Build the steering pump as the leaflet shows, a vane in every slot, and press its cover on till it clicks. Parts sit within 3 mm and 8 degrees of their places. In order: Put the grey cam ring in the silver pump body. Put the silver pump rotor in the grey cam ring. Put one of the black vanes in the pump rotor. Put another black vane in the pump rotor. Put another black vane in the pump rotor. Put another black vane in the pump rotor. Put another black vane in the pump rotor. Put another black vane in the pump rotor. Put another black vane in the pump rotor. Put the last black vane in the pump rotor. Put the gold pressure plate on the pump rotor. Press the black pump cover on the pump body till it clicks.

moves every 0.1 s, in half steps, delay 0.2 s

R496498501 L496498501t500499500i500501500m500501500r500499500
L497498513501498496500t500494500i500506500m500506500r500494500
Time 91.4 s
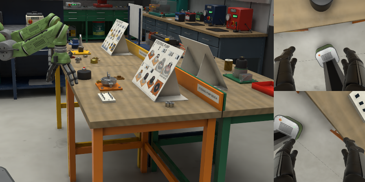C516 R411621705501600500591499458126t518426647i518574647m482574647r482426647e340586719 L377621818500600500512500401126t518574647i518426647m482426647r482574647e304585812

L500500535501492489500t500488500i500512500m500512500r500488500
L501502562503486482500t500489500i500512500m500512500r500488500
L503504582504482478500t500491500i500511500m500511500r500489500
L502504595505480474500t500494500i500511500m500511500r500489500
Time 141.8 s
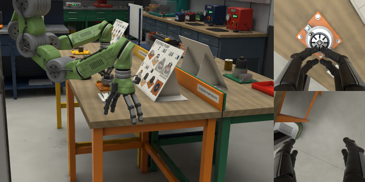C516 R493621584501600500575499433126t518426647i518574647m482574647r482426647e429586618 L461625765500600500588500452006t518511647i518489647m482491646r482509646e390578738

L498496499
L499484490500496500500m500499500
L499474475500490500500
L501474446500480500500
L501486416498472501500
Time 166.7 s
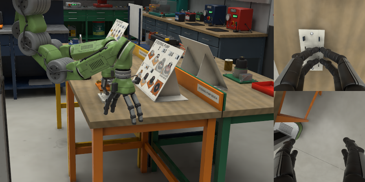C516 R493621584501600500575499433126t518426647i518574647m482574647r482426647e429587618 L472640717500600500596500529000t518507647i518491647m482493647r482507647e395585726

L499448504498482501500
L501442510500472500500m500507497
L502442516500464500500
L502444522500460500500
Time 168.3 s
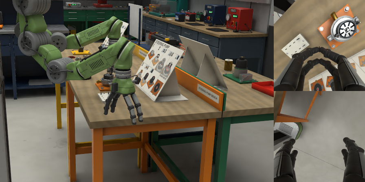C516 R493621584501600500575500433126t518426647i518574647m482574647r482426647e429587618 L474617748500600499533501594000t518506647i518492647m482494646r482506646e401577735

L496500566502462499500
L496500568502460499500
L496502566500460500500
L496506566500462500500
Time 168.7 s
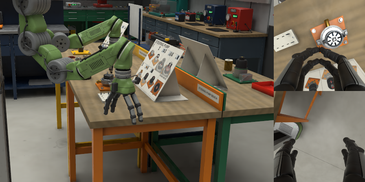C516 R493621584501600500575499433126t518426647i518574647m482574647r482426647e429587618 L474617762501600499506501600000t518506647i518492647m482494646r482506646e403577740

L496512559500464500500
L497520547502468499500
L496520528502478499500
L495510512
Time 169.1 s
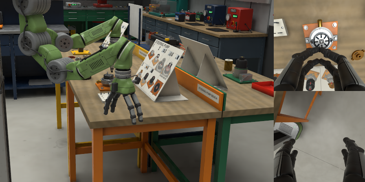C516 R493621584501600500575499433126t518426647i518574647m482574647r482426647e429587618 L474620775500600499477501597000t518506647i518492647m482494646r482506646e406579746

L497500503
hold
L498498501500500500500
hold
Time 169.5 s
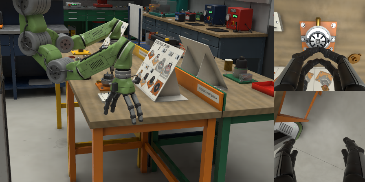C516 R493621584501600500575499433126t518426647i518574647m482574647r482426647e429587618 L474622777500600500473500596000t518506647i518492647m482494646r482506646e405580746

hold
L496502495500498500500
L497506490502498499500
L496508493502498499500
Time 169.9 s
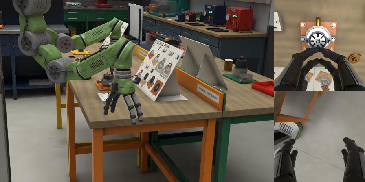C516 R493621584501600500575499433126t518426647i518574647m482574647r482426647e429587618 L474622777500600500472500596000t518506647i518492647m482494646r482506646e406580747

L498508499
L498508501
L498510501
hold
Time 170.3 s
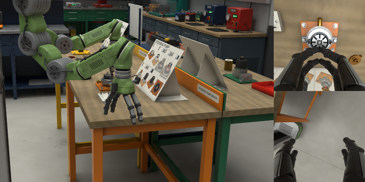C516 R493621584501600500575499433126t518426647i518574647m482574647r482426647e429587618 L474624776500600501471499596000t518506647i518492647m482494646r482506646e405581746

hold
L498498501500500500500
hold
Lt500495498i500507497m500505498r500495498
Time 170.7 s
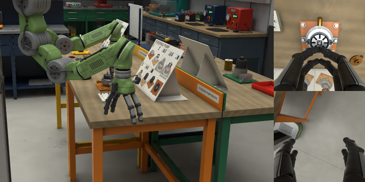C516 R493621584501600500575499433126t518426647i518574647m482574647r482426647e429587618 L474625776500600501471500596000t518506647i518492647m482494646r482506646e405581746

Lt500498499i500503499m500502499r500498499
Lt500501500i500499500m500499500r500501500
Lt500501500i500499500m500499500r500501500
Lt500502500i500498500m500498500r500502500
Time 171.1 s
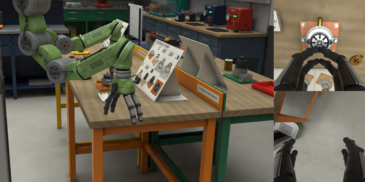C516 R493621584501600500575499433126t518426647i518574647m482574647r482426647e429587618 L474625776500600501471499596000t518507647i518492647m482493646r482506646e405581746

Lt500502500i500498500m500498500r500503500
Lt500504500i500496500m500497500r500503500
Li500497500r500503500
Lm500498500r500503500
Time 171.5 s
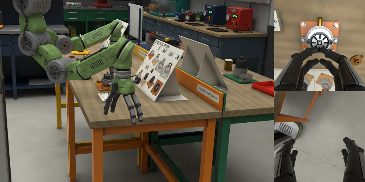C516 R493621584501600500575499433126t518426647i518574647m482574647r482426647e429587618 L474625776500600501471499596005t518510647i518489647m482491646r482509646e405581746

hold
L496496499500502500500m500499501
L496482493500508500500m500499501
L495468483500516500500
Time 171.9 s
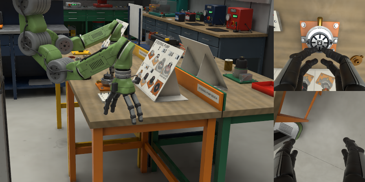C516 R493621584501600500575499433126t518426647i518574647m482574647r482426647e429587618 L474625776500600501471499596009t518512647i518487647m482489646r482512646e405581746

L492470465500528500500
L487480448498536501500
L485488440498540501500
L485494440500540500500
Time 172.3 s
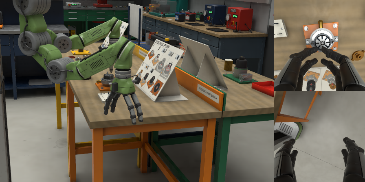C516 R493621584501600500575499433126t518426647i518574647m482574647r482426647e429586618 L473620771500600501486499599009t518512647i518487647m482488647r482512646e404579744

L485498440500540500500
L485498440498540501500
L485498440498540501500
L485498440498540501500
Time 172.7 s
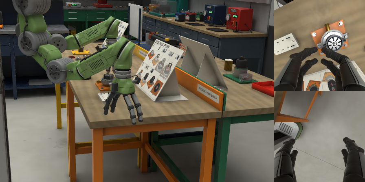C516 R493621584501600500575499433126t518426647i518574647m482574647r482426647e429586618 L470618756501600501518499598009t518512647i518487647m482488647r482512646e398579737

L483500440498540501500
L483498440498542501500
L483500440500540500500
L483502440500540500500
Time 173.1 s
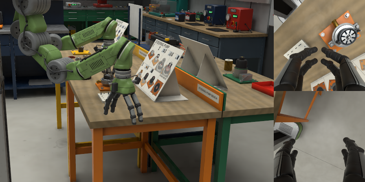C516 R493621584501600500575499433126t518426647i518574647m482574647r482426647e429587618 L467618744500600500545500589009t518512647i518487647m482488647r482512646e394579733

L482508443498540501500
L482516445498540501500
L483524449498540501500
L483532455500540500500
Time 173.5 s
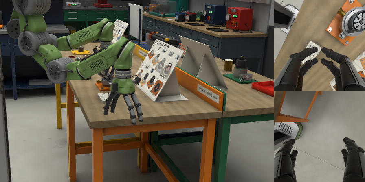C516 R493621584501600500575499433126t518426647i518574647m482574647r482426647e429586618 L464620731500600500569500573009t518512647i518487647m482488647r482512646e390579730

L485542463498540501500
L486550473498540501500
L489552482499540498500
L490552488499538498500
